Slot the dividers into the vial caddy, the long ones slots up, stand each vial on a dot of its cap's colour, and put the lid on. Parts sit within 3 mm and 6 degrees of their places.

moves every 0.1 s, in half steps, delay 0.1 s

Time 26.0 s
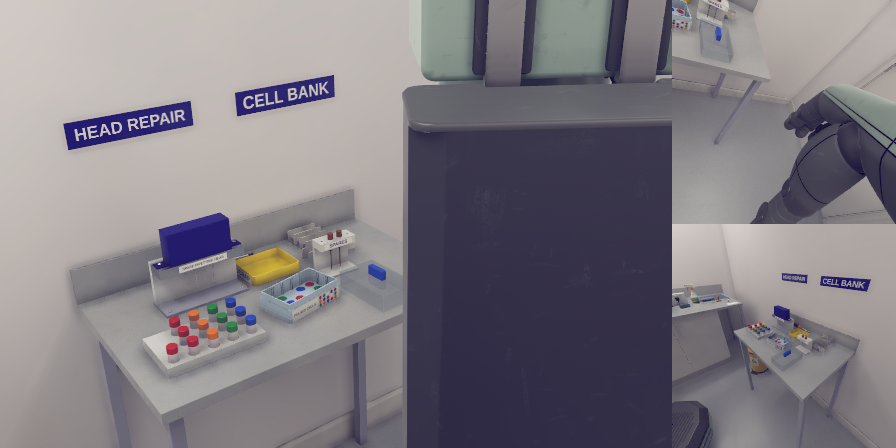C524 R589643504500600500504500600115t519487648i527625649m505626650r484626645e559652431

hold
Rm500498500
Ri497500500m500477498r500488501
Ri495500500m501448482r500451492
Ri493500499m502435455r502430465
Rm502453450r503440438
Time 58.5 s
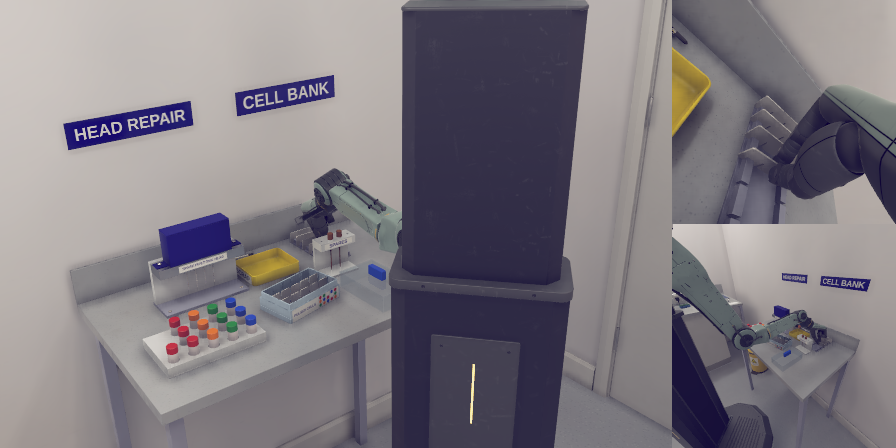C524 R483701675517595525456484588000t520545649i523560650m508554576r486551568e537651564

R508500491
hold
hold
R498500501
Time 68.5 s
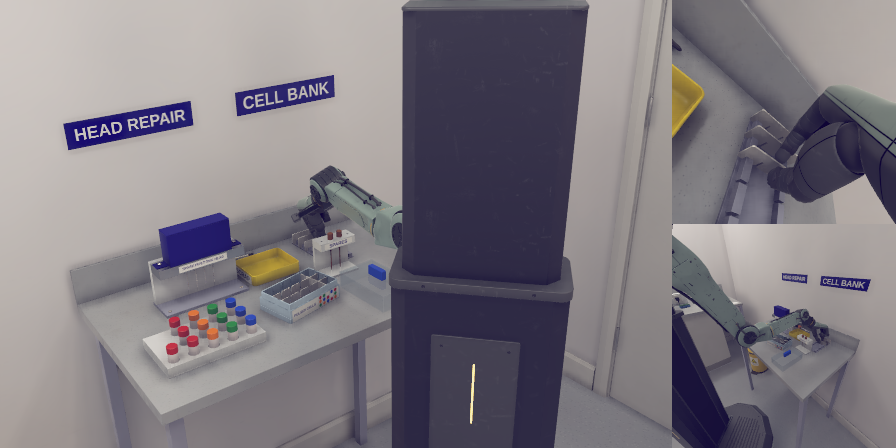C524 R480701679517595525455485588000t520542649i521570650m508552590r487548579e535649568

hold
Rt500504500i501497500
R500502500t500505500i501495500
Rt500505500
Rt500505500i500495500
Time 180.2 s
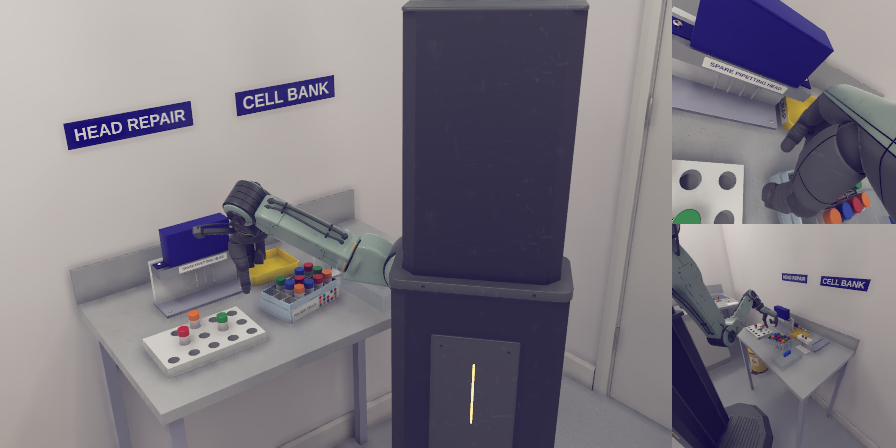C524 R439686592500600502483499599028t519524648i519589650m508553590r487549579e529654540

R400500430498454501500
R415502441497462503500
R439508457497472503500
R462514475498482501500
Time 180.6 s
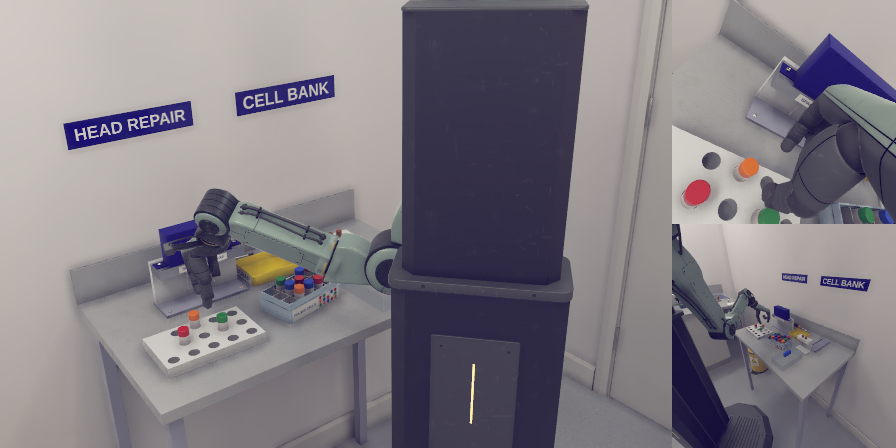C524 R419687578500600501454500589028t519524648i519589650m508553590r487549579e519651538

R485518489
R496516498
hold
hold
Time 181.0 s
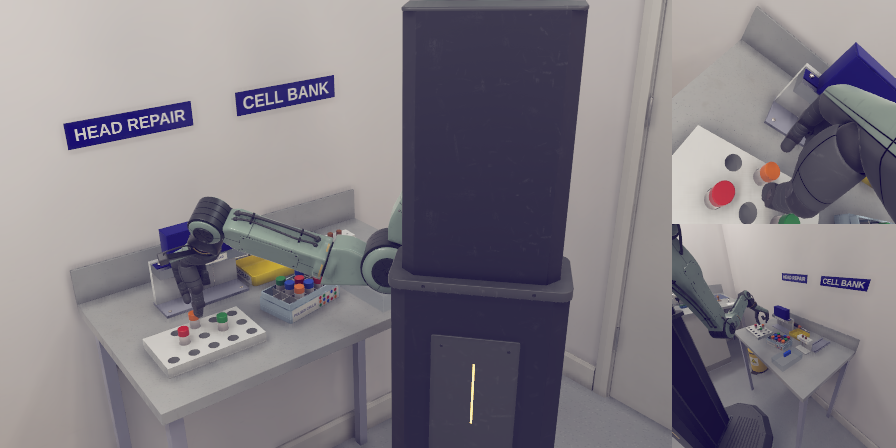C524 R415690575500600500449500586028t519524648i519589650m508553590r487549579e517650537

hold
R502510499t500503500i500497500
R502522499t500506500i500494500
R502524499t500509500i501491500
R501518502t500511500i501489500
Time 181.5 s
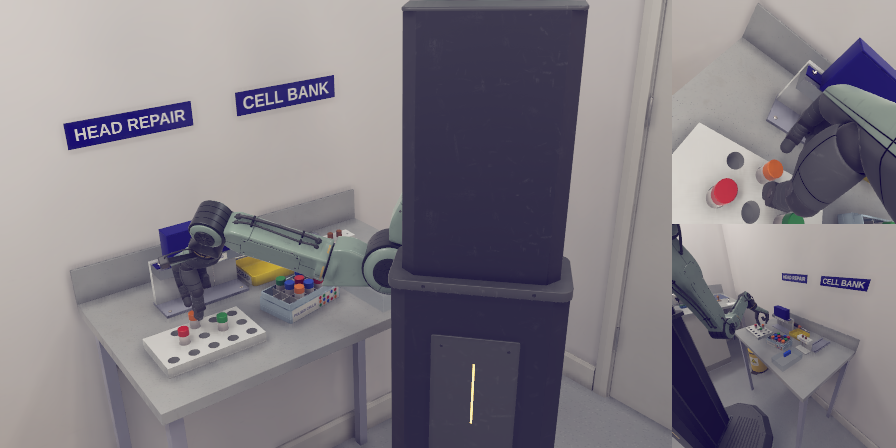C524 R415692575500600500449500586024t519527648i519586650m508553590r487549579e518650537

R500512500t500510500i501490500
Rt500502499i500497499m500500499
Rt500497500i500501500m499500500
Rt500501499i500497499m500500499
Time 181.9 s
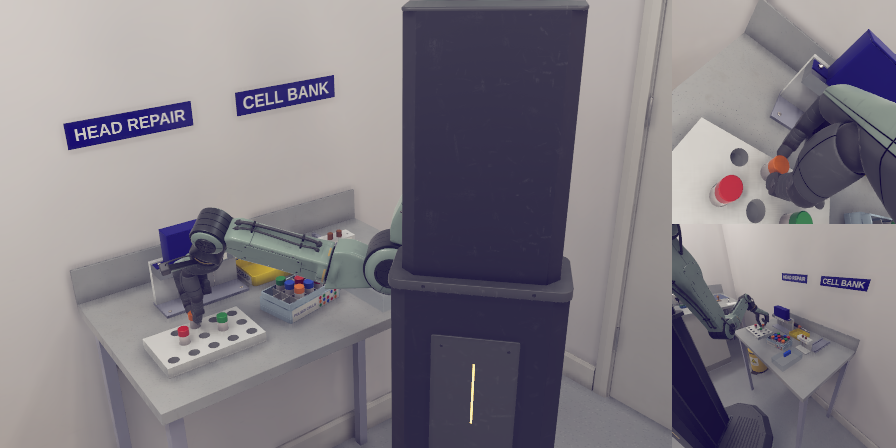C524 R415695575500600500449500586009t519536649i521576650m508553590r487549579e519650537

Rt501507499i501492499m500499497r500500497
R501498502t501510498i501490498m500500496r500500496
R501490502m500500496
R500480500t501509498i502491498m500500496r500500497
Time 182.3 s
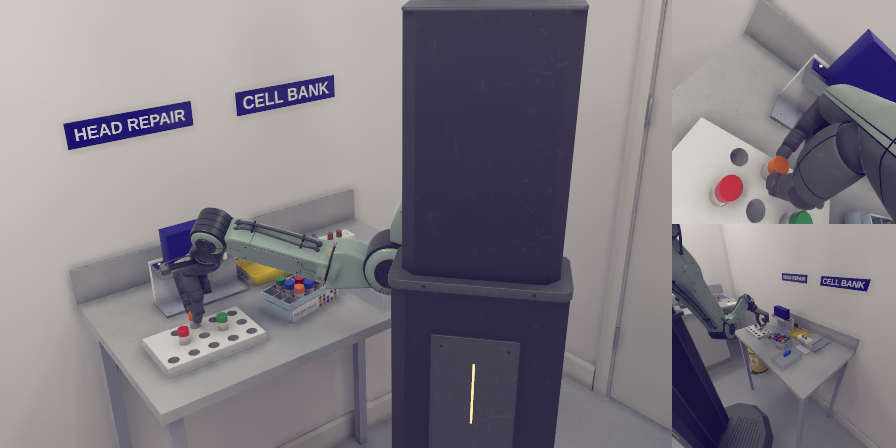C524 R415695575500600500449500586008t519536648i521574650m508552587r487549577e519650537

R500462500m500500496r500500497
R500446500m500500496r500500497
R503436500m500500496r500501497
R510438505m500500496r500501497
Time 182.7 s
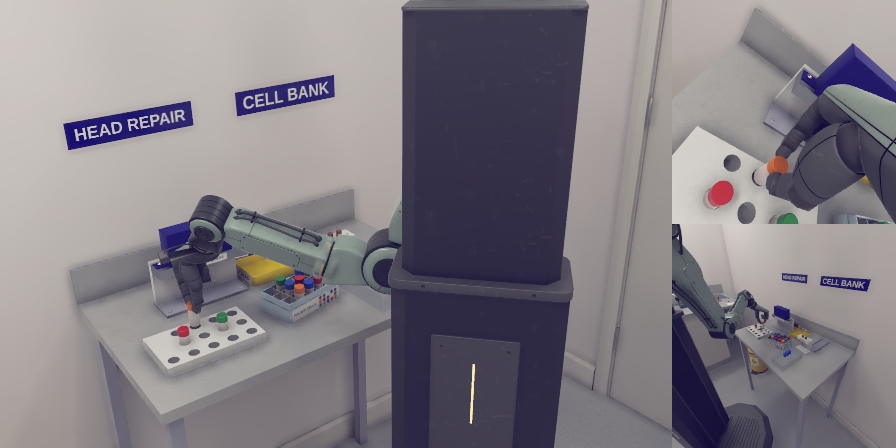C524 R415687575500600500449500586008t519536648i522574650m508553582r487549573e518650537

R529456515499498498500
R552476524i500492497m500501497r500501497
R577492534500498500500
R596498544500496500500
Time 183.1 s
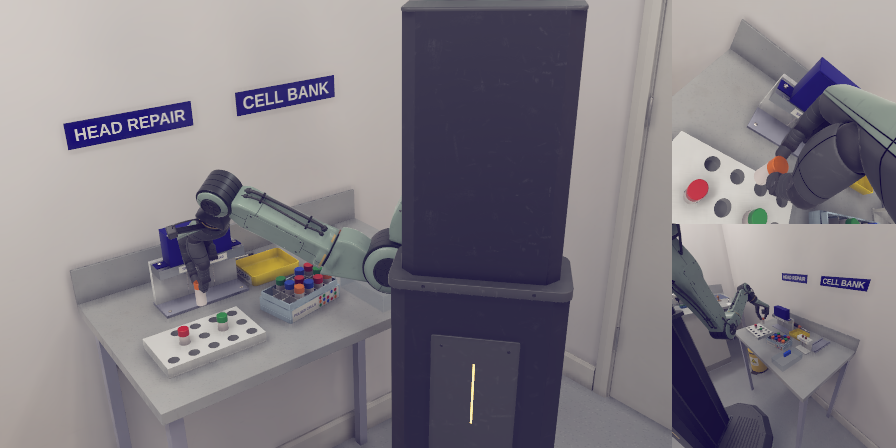C524 R422677578500600500448500586008t519536648i522574650m508553578r487550570e520651538

R606500546500496500500m500500499r500501499
R607500547500496500500
R600502546
R589502542500498497500
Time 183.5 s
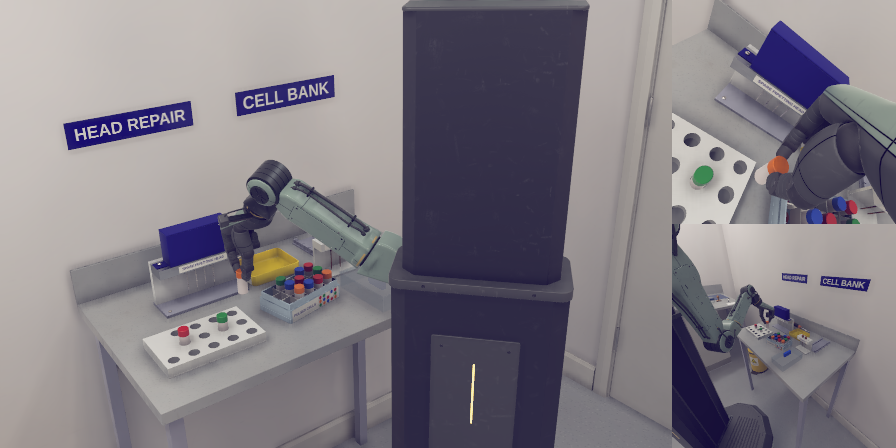C524 R444677588499600500446500584008t519536648i521574649m508554576r487551568e538656538

R567500532
R544500520502498499500
R522502510
hold
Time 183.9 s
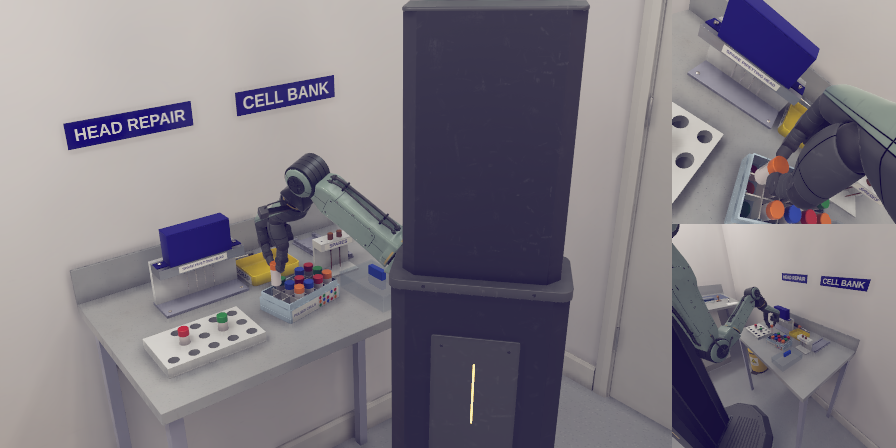C524 R460677595499600500444500583008t519536648i521574649m508554576r487551568e548658536

hold
hold
hold
R500508500
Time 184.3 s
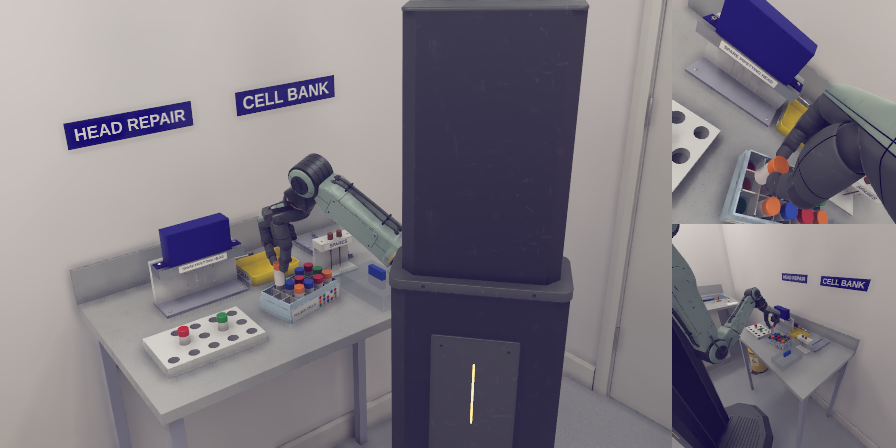C524 R460677595500600500444500583008t519536648i521574649m508554576r487551568e549658536

R501520502
R501532502
R498540501
R500544500
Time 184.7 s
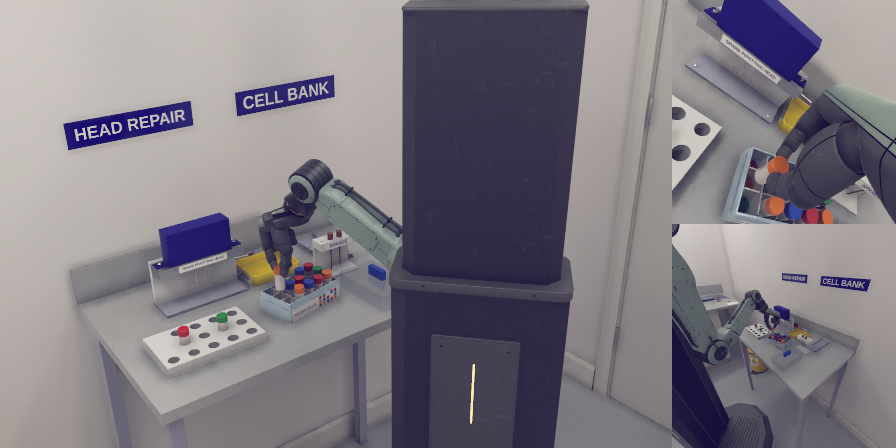C524 R461681596500600500444500583008t519536648i521574649m508554576r487551568e550659535

R502542499500500503500
R500534500
R500524500
R502516499
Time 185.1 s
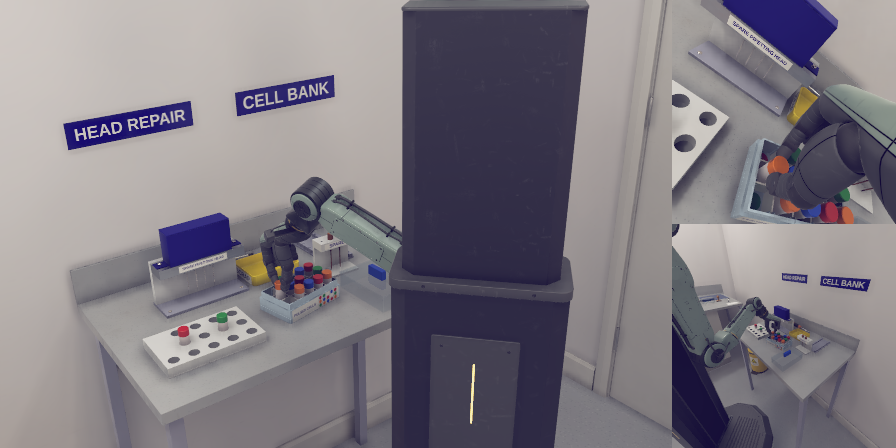C524 R460690596499600500444500583008t519536648i521574649m508554576r487551568e553659534

R500510500
hold
hold
R500502500500502500500t502507498i501494498
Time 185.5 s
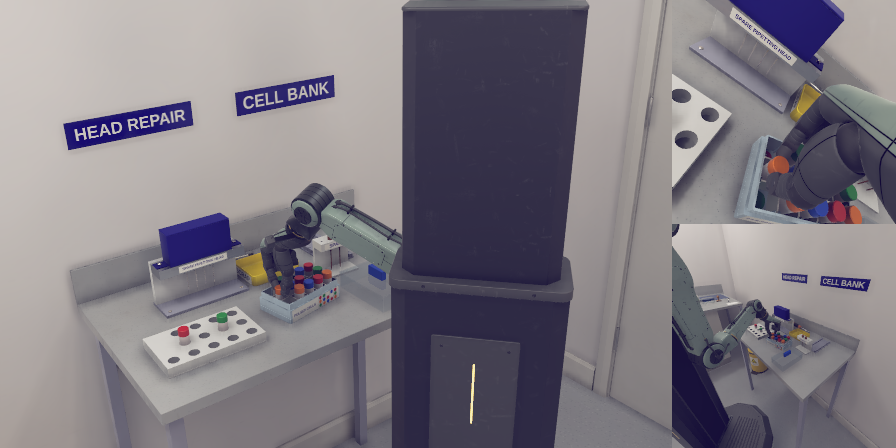C524 R460693596499600500444499583008t519536648i521574649m508554576r487551568e554659533

Rt500502500i500498500
R500500500500502500500t500499500i500501500
hold
Rt500499500
